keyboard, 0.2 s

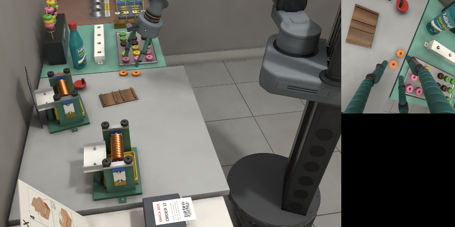R -150 738 1260, -38 92 7, -90 -39 19, 65. Base. Camera 821, 0 64 77, 100 0 0

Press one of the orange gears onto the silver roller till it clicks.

> d5 f4 i1 q3 j2
